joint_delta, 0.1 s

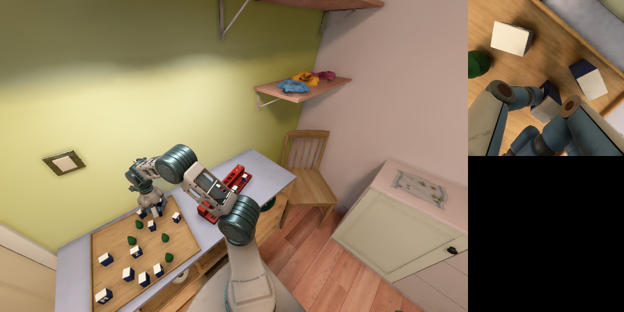R joints 29 -55 46 82 0 52 127, 621 120 852, 1 0 -100, -19 -98 0, 19, tips 0 -18 158, -23 0 98, 0 20 158, -21 0 125. Torso joints 592. Base. Camera 7 108 1577, 61 -50 -62, -64 -77 0

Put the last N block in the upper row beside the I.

R500500500500500500500485t500508496i500500500m500486493r500500500 B500500500
